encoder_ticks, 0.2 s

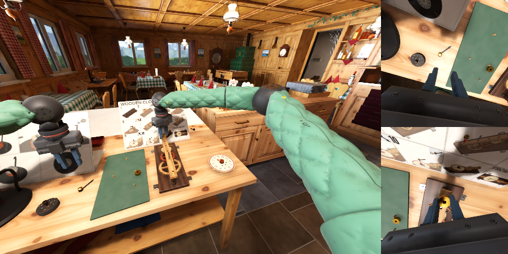R joints 103 16 -103 82 -76 82 -157, 846 82 98, -1 0 -100, 65 -76 0, 25. L joints 124 75 -114 128 102 -92 69, 572 394 152, 0 0 -100, 31 -95 0, 32. Torso joints 508. Base. Camera 153 -5 497, 89 -10 -45, -10 -99 0
3221,2225,875,2981,1182,2985,266,25,3464,2901,746,3503,3205,1005,2833,32,508,0,0,2048

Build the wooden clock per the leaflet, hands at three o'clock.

3218,2225,874,2983,1178,2982,267,0,3464,2901,746,3503,3205,1005,2833,32,508,0,0,2048
